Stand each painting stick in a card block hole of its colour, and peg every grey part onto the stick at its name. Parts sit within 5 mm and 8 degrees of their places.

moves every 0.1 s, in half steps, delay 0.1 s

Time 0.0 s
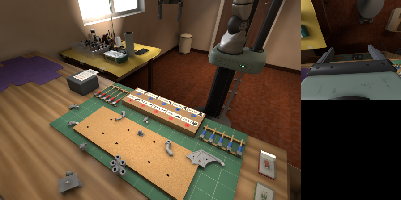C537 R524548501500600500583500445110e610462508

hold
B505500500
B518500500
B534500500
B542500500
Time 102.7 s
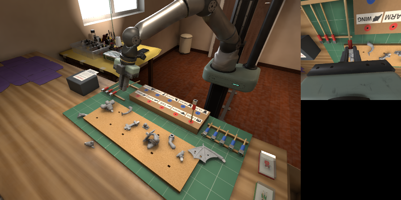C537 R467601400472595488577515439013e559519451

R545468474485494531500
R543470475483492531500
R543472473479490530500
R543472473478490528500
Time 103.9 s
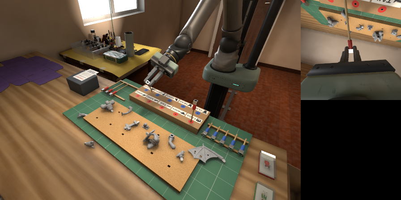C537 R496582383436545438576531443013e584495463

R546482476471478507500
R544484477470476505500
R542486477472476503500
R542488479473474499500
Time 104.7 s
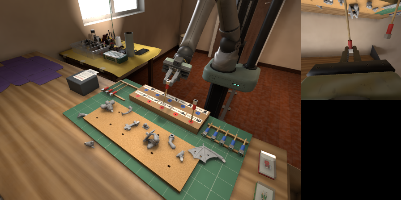C537 R515575373462509408592514463013e575498467

R533496485479472491500
R532500488481474490500
R521510493486482493500
R515518494491488496500
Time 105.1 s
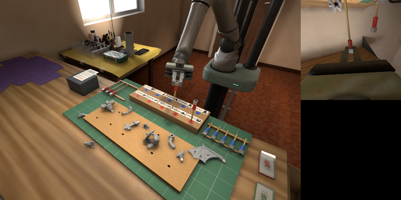C537 R522575370482495402598502482013e567503467

R507520496
R502516500
R500508500500500500500
hold
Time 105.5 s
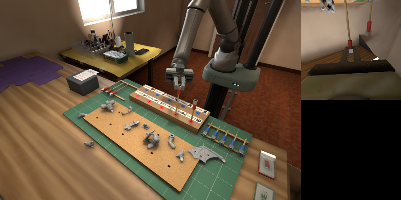C537 R525578369487492401599500487013e563507465

hold
hold
R500500500500504500500
R499502502498514500500
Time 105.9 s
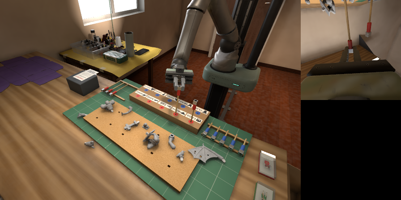C537 R524579369487492401599500487013e562507465

R499502502498524500500
R499500502500526500500
R500500500500526500500
R498500500500526500500
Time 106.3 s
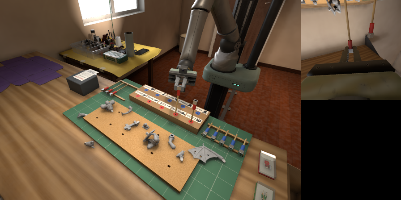C537 R524579370470491405595500470013e565506464

R500502500500524500500
R500504502500524498500
R498506500500522498500
R498508500500516500500
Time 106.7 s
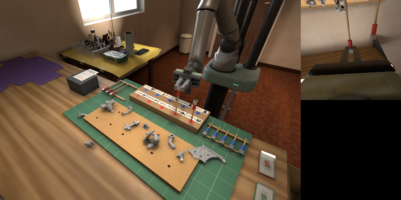C537 R524579370453491412588499453013e568505461

R498510500500510500500
R500512500500506500500
R502512500500506500500
R500512500500506500500
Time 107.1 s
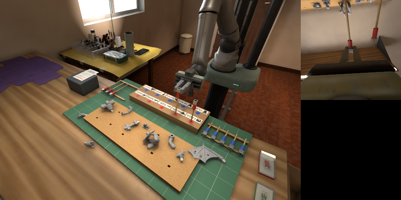C537 R524582370447491416585499447013e569506458

R500510498500506500500
R498510500500506500500
R500512500500506500500
R500512500500508500500
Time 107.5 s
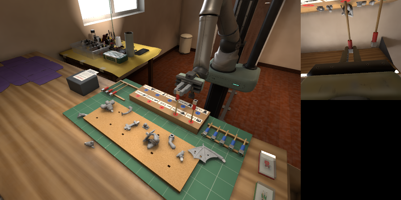C537 R524584370443491418582499443013e568508456

R500510500500508500500
R500510500
R500510500500502500500
R500506500
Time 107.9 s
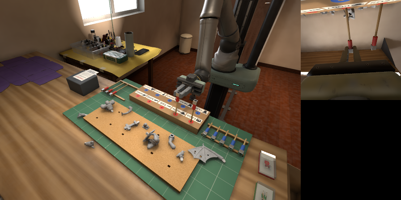C537 R524587370439491421579499439013e568510453

hold
hold
R500500500500500500512
hold
hold
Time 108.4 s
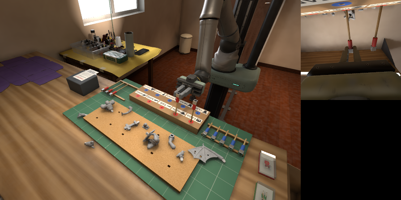C537 R524587370439491421579499439021e567510453

hold
hold
R503502505
R509502510
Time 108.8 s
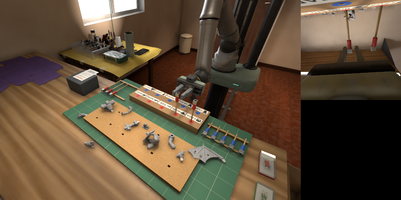C537 R524587370439491421579499439025e567510453

R516502521
R519502526
R516502523
R512502514
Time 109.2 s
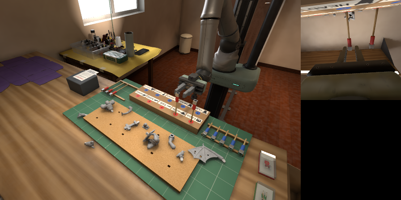C537 R527588374439491421579499439025e568509454

hold
hold
R500498500500498500497
R503492495503496497500
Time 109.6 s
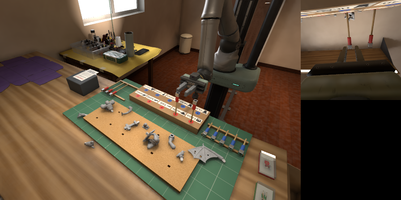C537 R528588376439491421579499439025e568509454

R508484490507494494500
R516472482512490489500
R523466476518486483500
R526466473522484480500
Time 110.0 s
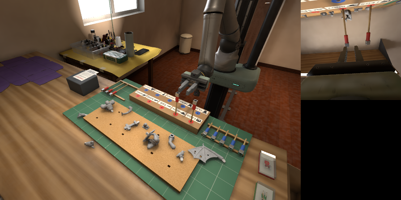C537 R530584373443498418582498443022e573503458

R528474470524484480500
R526482471528486479500
R526488473528488481500
R527494475528490481500
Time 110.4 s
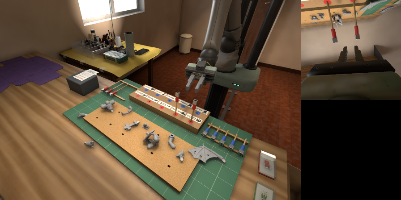C537 R536578367454521414588495452022e585494467

R525500475530492480500
R523504478530494480500
R523510478530496480500
R524516480532496480500
